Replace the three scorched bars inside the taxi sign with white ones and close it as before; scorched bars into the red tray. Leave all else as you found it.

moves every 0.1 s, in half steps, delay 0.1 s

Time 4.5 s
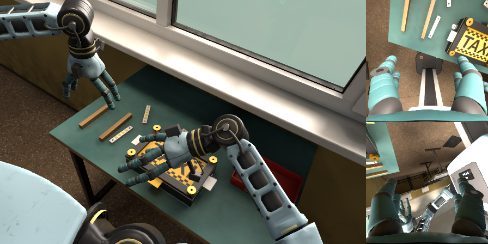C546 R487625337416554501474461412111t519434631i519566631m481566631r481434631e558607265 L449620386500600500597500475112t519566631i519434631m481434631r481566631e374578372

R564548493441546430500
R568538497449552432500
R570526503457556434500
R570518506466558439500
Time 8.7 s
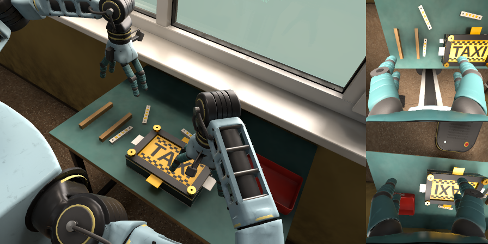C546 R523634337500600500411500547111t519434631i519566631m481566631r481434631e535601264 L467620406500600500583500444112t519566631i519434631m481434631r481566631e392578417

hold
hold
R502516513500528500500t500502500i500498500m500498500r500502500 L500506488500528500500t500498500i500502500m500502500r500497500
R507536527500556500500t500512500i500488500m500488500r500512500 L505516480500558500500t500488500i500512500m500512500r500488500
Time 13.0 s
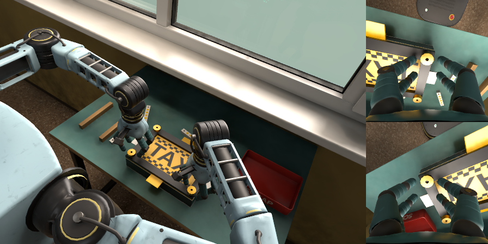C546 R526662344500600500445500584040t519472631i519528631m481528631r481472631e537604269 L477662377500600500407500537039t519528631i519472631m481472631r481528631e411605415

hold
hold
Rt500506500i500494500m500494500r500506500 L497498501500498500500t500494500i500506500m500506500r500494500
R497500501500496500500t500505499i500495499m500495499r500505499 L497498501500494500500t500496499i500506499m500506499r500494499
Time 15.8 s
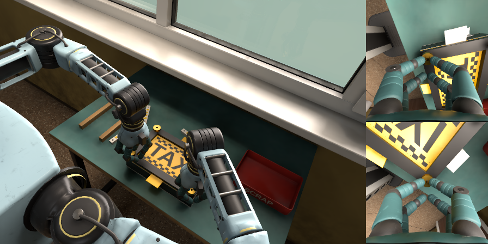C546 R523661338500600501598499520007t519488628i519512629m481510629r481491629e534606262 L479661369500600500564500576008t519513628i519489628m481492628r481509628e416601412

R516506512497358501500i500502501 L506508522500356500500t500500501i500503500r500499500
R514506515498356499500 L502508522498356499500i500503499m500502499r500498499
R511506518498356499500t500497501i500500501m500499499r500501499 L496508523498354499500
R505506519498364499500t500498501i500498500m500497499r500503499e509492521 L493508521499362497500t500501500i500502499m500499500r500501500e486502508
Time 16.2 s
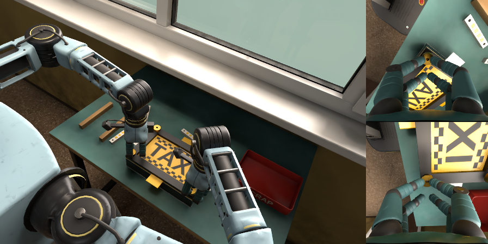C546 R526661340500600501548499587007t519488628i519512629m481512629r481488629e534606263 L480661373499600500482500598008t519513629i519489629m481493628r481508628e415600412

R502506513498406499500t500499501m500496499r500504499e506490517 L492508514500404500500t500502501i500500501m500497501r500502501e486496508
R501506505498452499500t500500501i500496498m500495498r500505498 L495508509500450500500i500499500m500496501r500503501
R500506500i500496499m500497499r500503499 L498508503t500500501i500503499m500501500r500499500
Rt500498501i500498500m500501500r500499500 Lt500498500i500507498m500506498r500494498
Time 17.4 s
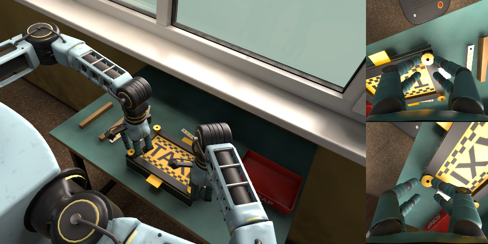C546 R526661341500600500507500600026t519475631i519517629m481523631r481477631e536605266 L479662375500600500442500581028t519523631i519478631m481478631r481522631e413599413

R490500481501634498500 L503498479501632498500t500502500i500498500
R483498477501644498500i500501500 L499498474500642500500t500498500
R479498481500646500500i500497500m500501500 L493498475500644500500
R476498489500646500500i500496500 L490500478500646500500i500501500
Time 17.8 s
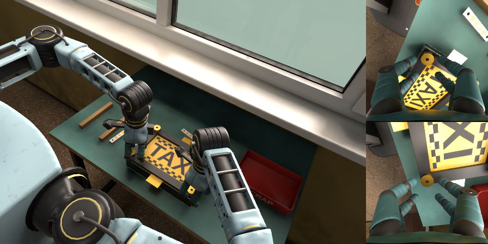C546 R525662338500600500575500566038t519474631i519529631m481525631r481475631e534606263 L480662371500600500515500599037t519527631i519473631m481475631r481525631e415600412

R476500493500646500500 L486500480498646499500
R476500498500646500500 L482500483498646499500
R476500502500646500500 L477500487500644500500
R474498508500646500500 L474500492500644500500
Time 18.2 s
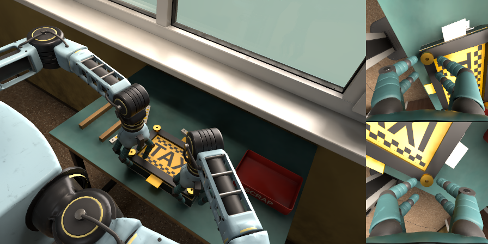C546 R521662337500600500599500483035t519474631i519526631m481526631r481475631e534606262 L478662368500600500586500551036t519526631i519474631m481475631r481525631e415602412

R479498513501646498500 L474500497500644500500
R481500517501646498500e509490524 L476500502500646500500e490504506
R486500520500646500500e508490526 L477500508500646500500
R491500520500646500500e510490527 L479500513498644499500
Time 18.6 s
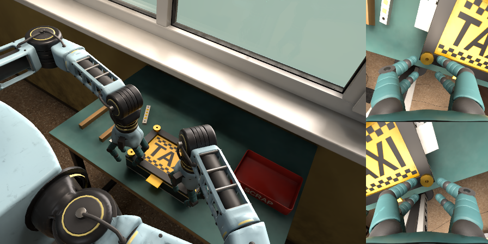C546 R518662340500600500549500413035t519474631i519526631m481526631r481475631e535606265 L474662368500600500594500465036t519526631i519474631m481475631r481525631e413602413

R494500522500646500500e508494526 L481500517498644499500
R499498522500646500500e508494526 L485498519500644500500
R506498522501646498500e507492525 L489498519500646500500
R510498519501646498500 L495498520500646500500
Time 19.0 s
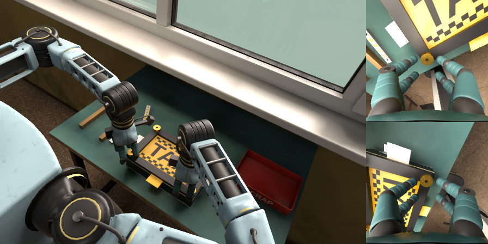C546 R517662344500600500463500407035t519474631i519526631m481526631r481475631e537604269 L471662371500600500533500406036t519526631i519474631m481475631r481525631e410603416

R514500515500644500500 L500500521500646500500
R516498512500644500500 L504500521500644500500
R519498506500646500500 L510500519500644500500
R520498502498646499500 L513500517500644500500
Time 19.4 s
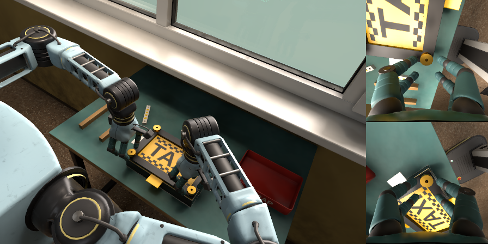C546 R520662346500600500405500469035t519474631i519526631m481526631r481475631e538603272 L472662374500600500448500415036t519526631i519474631m481475631r481525631e408604417

R521500496501646498500 L515502513500646500500
R521502491501646498500 L518502508500646500500
R519502488501646498500 L520502502498646499500
R513502485500638500500 L519502499498638499500
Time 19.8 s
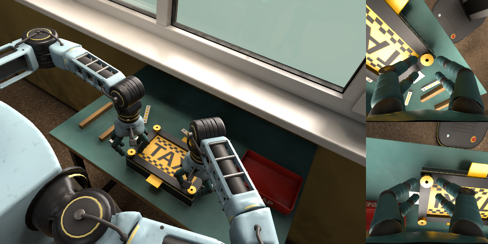C546 R524662346500600500416500555035t519474631i519526631m481526631r481475631e537604271 L475662377499600500401499486036t519526631i519474631m481475631r481525631e409605416

R507502488500596500500 L513502498501596498500
R501500494500548500500 L505500499501550498500
hold
hold
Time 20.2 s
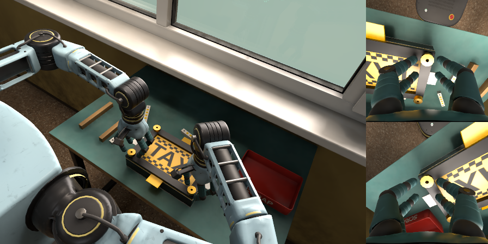C546 R526662344500600500456500590035t519474631i519526631m481526631r481475631e536605268 L477663376500600500408500539036t519526631i519474631m481475631r481525631e411605415

hold
R498498499500498500500t500505500i500495500m500495500r500505500 L498500499500496500500t500494500i500506500m500505500r500495500
R497498501500494500500t500509500 L497500501500494500500
R497498501500490500500t500504500i500495500r500505500 L496500500500488500500t500494500i500506500m500505500r500495500
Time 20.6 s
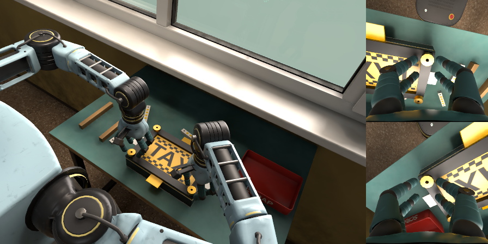C546 R526662344500600500455500590030t519477631i519524631m481524631r481477631e536605268 L477663376500600500408500538030t519523631i519477631m481477631r481523631e411605415

R496500502500478500500t500504500i500495500m500495500r500505500 L493498501500478500500t500495500i500506500m500505500r500495500
R492500507500440500500t500499500i500495500r500504500 L488498500500440500500t500498500i500502500m500501500r500499500
R486500513500398500500t500506498i500489496m500490497r500510496 L481498501500398500500t500490496i500514494m500513495r500486495
R481498512500368500500t500521490i500468483m500470484r500531483 L476498498500368500500t500480491i500529485m500528487r500472486
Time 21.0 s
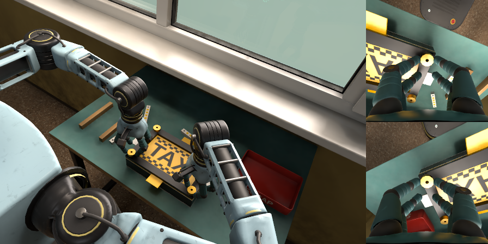C546 R525662345500600500436500577023t519480631i519520632m481518631r481483631e537605269 L476663377500600500401500517022t519519632i519481632m481481631r481518631e411605415

R478498510500356500500t500533481i500454466m500458468r500543467 L475498495500358500500t500476487i500535479m500532481r500468481
R475496504500354500500i500455466m500466473r500534473 L476498489500354500500t500479489i500532482m500519488r500481488
R472496500500354500500t499530484i500456468m500471478r500529478 L480498486500354500500t500480492i500531485m500515492r500485492
R473496494500354500500t499528485i500458470m500473480r500527480 L483496481500354500500i500530485
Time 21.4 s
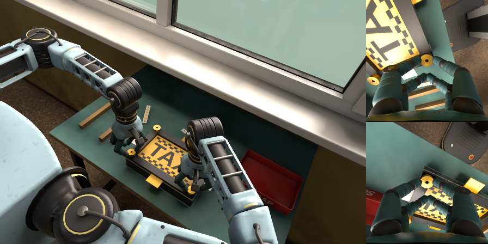C546 R522663346500600500400500502018t519483629i519517630m481506626r481496625e538605272 L473663376500600500423500436018t519517630i519482631m481495626r481505626e408605417

R475496491500354500500t500527486i500459473m500474482r500525482 L487496479500354500500t500479491i500532483m500516491r500484491e504490498
R478496485500354500500t500526487i500460474m500475483r500524483 L492498477500354500500t500480492i500530485m500515492r500485492
R480496482500354500500i500461475m500476484r500523484 L497498477500354500500t500482493i500528487m500513494r500487494
R484496479500356500500t500525488i500462476 L502498476500354500500t500483494i500525489m500511495r500490495
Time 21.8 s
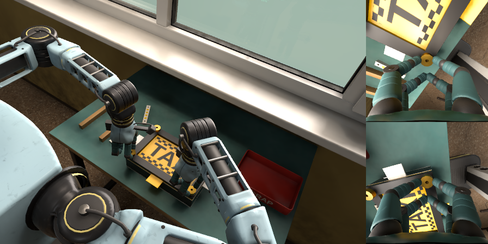C546 R518663345500600500435500424018t519483629i519517631m481506626r481496625e537605271 L471663372500600500501500400019t518517630i519482631m481494626r481505626e409604417

R490496478500356500500m500477485r500522485 L506498478500354500500t500485495i500524490m500509496r500491496
R495496476500354500500 L511498481500354500500t500487495i500521491m500506497r500494497
R500496475500354500500t500524489i500463478r500522486 L514498483500356500500t500489496i500518493m500503498r500497498
R506496478500354500500m500478486r500521486 L516498488501356498500t500491498i500515495m500501500r500499500
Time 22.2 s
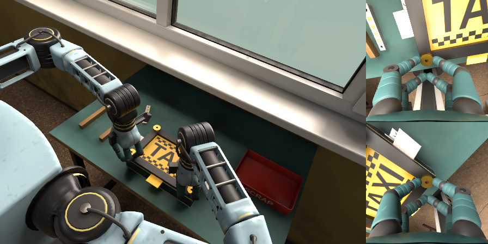C546 R517662341500600500518500402018t519483629i519517631m481506626r481496625e536606268 L473662369499600500578500437019t518517631i519482631m481494627r481506627e411604415

R509496480500354500500 L518498492501354498500t500492498i500513496m500499501r500501501
R514496483500354500500i500464478r500521486 L520498497501354498500t500493498i500512496m500499501r500502501
R517496487500354500500t500523490i500464479m500479487r500520487 L520498502500354500500t500494498i500510497m500497501r500503501
R518496492500354500500t500522490i500465480m500480488r500519488 L518498508500354500500t500495498i500508497m500496501r500504501
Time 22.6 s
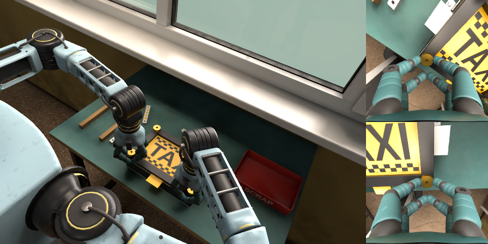C546 R520662338500600500588500452018t519483630i519518631m481506626r481496626e534606263 L477662368500600500598500520020t518518631i519481631m481492628r481507628e414603413

R520496497500354500500i500466480 L516498512500354500500t500496499i500507498m500495502r500505502
R520498502500354500500t500521491i500467481m500481489r500518489 L512498516501354498500i499506498m500495501r500505501
R519498506500354500500t500520491i500467482m500482490r500517490 L508498518501356498500t500493498i499511496m500501499r500499499
R516496512500354500500t500520492i500468483m500483490r500516490e507500511 L504498521501356498500t500491497i499513495m500505498r500495498e495490501
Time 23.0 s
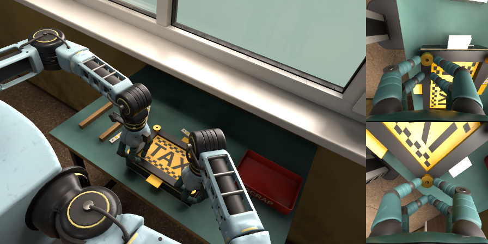C546 R523662338500600500593500538018t519483630i519518631m481506626r481496626e534606262 L480662370500600500546500589021t518519632i519481631m481487630r481512629e416603412

R513496517500354500500i500469483e509498517 L500498521500354500500t500489496i499516494m500508497r500492497e492488502
R510496519500354500500t499519492i500469484m500484491r500515491 L494498522500354500500t500488496i499517494m500508497r500492497
R505496519500362500500i500470484 L491498520500362500500i499517494m500505498r500495498
R501498514500402500500t500518493i500471485m500485492r500514492 L490498513500404500500t500490497i499514495m500502500r500498500
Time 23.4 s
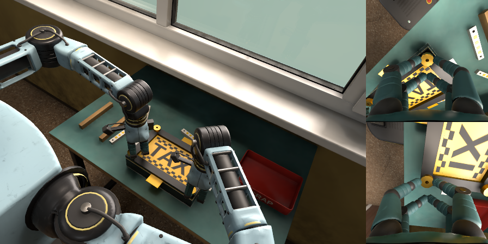C546 R526662341500600500530500596018t519483630i519518631m481506626r481496626e535606264 L480662374500600500461500592020t518518631i519482631m481493627r481506627e414601413

L494498506500450500500t500491497i499512496m500499500r500501500
Ri500472486m500486493r500513493 Lt500493498i499511497m500498501r500502501
Rt500517493 Lt500494498i499509497m500496501r500504501
Ri500473487m500487493r500512493 Li499508497m500496501
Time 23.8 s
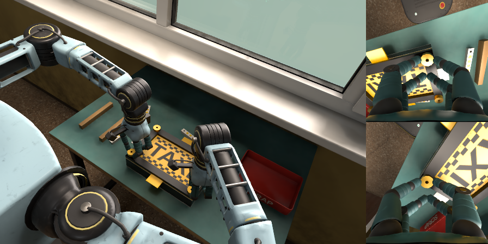C546 R526662342500600500498500600019t519483630i519518631m481506627r481495626e536606266 L479662375500600500434500575020t518519631i519482631m481492628r481508628e413600414

Rt500513495i500479491m500490495r500509495 Lt500495499i499506498m500498501r500502501
R498496499500502500500t500504499i500493498m500497499r500503499 L498498499500502500500t500498500i500502500m500501500r500499500
R498496499500504500500t500499500i500501500m500501500r500499500 L498498499500506500500t500501500i500499500
R498496496500510500500t500497500i500503500m500503500r500497500 L498498499500510500500t500503500i500497500m500499500r500501500
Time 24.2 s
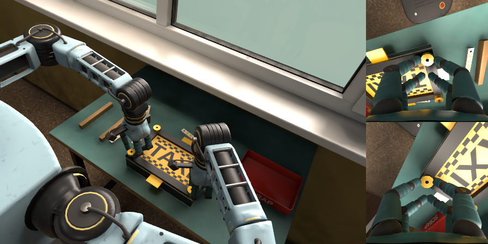C546 R526662342500600500498500600020t519482630i519519631m481507627r481495627e536606266 L479662375500600500434500575022t518520632i519481631m481490629r481510629e413600413

R498496496500522500500t500495500i500504500m500505500r500496500 L499496497500522500500t500505500i500495500m500496500r500504500
R494496490500562500500t500492500i500507499m500512502r500487502 L503496490500560500500t500507499i500493499m500488501r500512501
R493498484500602500500t500496501i500505500m500513503r500485504 L504498484501602498500t500504500i500495500m500488502r500513502
R489498480501632498500i500503500m500512503r500487503 L503500479501632498500t500501500m500490502r500511502
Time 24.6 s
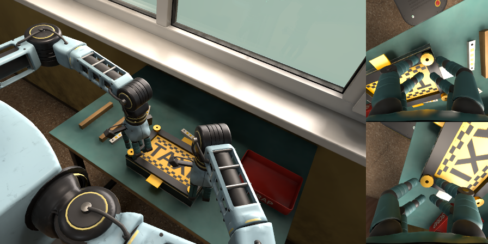C546 R526662341500600500522500598033t519475631i519524631m481515628r481487628e535606266 L480662374499600500453500588034t518526631i519476631m481483629r481516629e414601413

R484498479501642498500r500491502 L499500477500642500500m500494501
R479498484501646498500m500505501r500495501 L495498476500646500500m500496501r500504501
R477498487500646500500 L490498478500646500500
R476500493500646500500 L484500479500646500500
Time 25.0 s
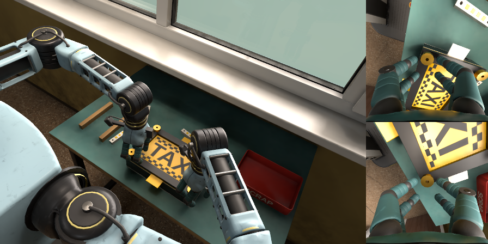C546 R524662338501600500588500548034t519475631i519526631m481524631r481476631e534606262 L480662370500600500536500593035t518526632i519474631m481476631r481524631e416602412

R476500498500646500500 L480500482500646500500
R475498504501646498500 L477500487500646500500
R475498507500646500500 L477498492500644500500
R477498512500644500500 L476498498500644500500
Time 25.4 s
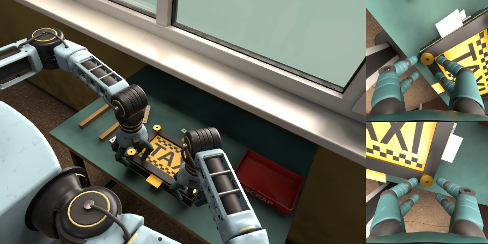C546 R520662337500600500592500462034t519475631i519526631m481525631r481475631e534606262 L477662367500600500595500531035t518526632i519474631m481475631r481525631e415602412

R481498517500646500500 L474498501500646500500
R486500520501646498500e513498526 L475500507500646500500
R490498522501646498500e510494527 L477500512500646500500e487500506
R496498523501646498500 L481500517500646500500e481506512
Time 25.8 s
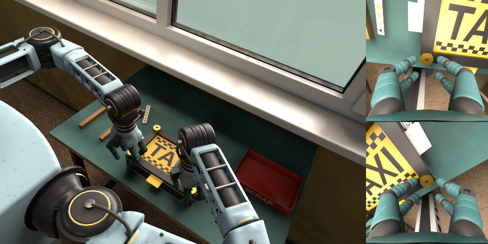C546 R517662340500600500529500404034t519475631i519526631m481525631r481475631e536607266 L473662368500600500584500446035t518526632i519474631m481475631r481525631e413603414

R502498522500646500500 L485498519500644500500e481508512
R507498520500646500500 L490498522500644500500e486504508
R510498519501646498500 L494498522500646500500
R512500516501644498500e505498515 L499500522500646500500
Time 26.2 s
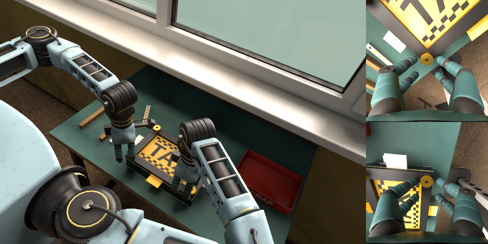C546 R518662344500600500444500417034t519475631i519526631m481525631r481475631e537607270 L471662371500600500511500401035t518526632i519474631m481475631r481525631e409603416

R516498512501644498500 L504498521500646500500
R519498506500646500500 L510500519500646500500
R521500503500646500500 L513500517500646500500
R520500497500646500500 L518500513500646500500
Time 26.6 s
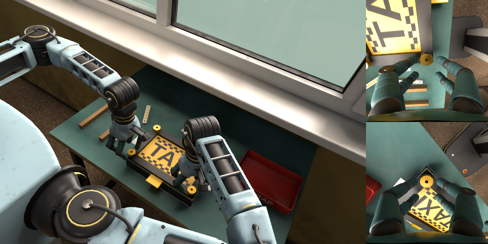C546 R521662346500600500400500491034t519475631i519526631m481525631r481475631e538606272 L472662375500600500430500429035t518526632i519474631m481475631r481525631e408603417

R520500493501646498500 L518502508500646500500
R517502487501646498500 L520502502500646500500
R514502483500638500500 L519502499501636498500
R508502486500596500500 L513500498501596498500
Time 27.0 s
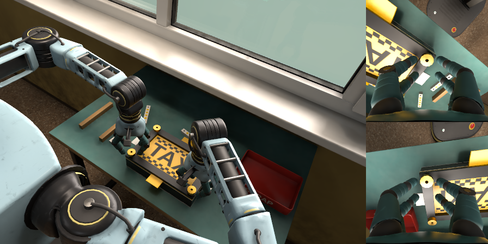C546 R525662345500600500430500572034t519475631i519526631m481525631r481475631e537607270 L476662377500600500400500509035t518526632i519474631m481475631r481525631e410604416

L505500499
L501500498500516500500
L498500499
R497498501500500500500
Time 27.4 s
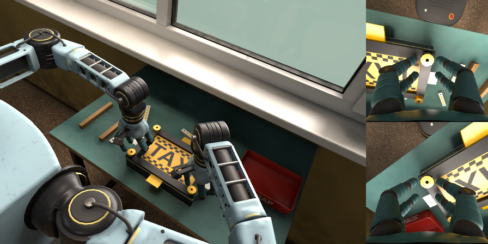C546 R526662344500600500456500590034t519475631i519526631m481525631r481475631e536607268 L477663376500600500408500540035t518526632i519474631m481475631r481525631e411604415

hold
Rt500506500i500495500m500496500r500504500 Lt500494500i500506500m500505500r500495500
R498498499500498500500 L497498501500498500500
R497498498500496500500t500506499m500496500r500504500 L496498500500494500500t500494500i500506500m500505500r500495500
R496498500500490500500t500504499i500495500m500496500r500504500 L496498500501490498500t500495500i500506500m500505500r500495500
R494498503500478500500t500501500i500495500m500496500r500504500 L493500501501478498500t500495498i500506498m500506498r500494498
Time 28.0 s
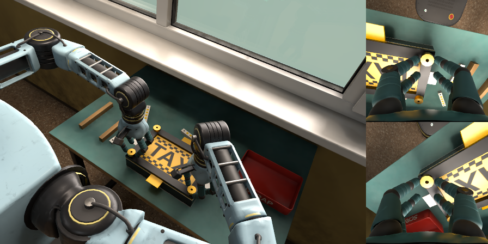C546 R526662344500600500455500589025t519480631i519522631m481522631r481479631e536607268 L477662376500600500408500539025t518520632i519479631m481479631r481521631e411604415

R491498508500438500500m500496500r500504500 L488500500500440500500t500486494i500520491m500519492r500481492
R486498513500398500500t500515494i500479491m500480492r500520492 L481500501500398500500t500478489i500531483m500529484r500471484
R481498512500368500500t500529485i500461476m500463477r500537477 L476498498500368500500r500476487
R478498510500358500500t499533480i500456467m500461470r500539470 L476498493500356500500t501478490i500531484m500516491r500484491
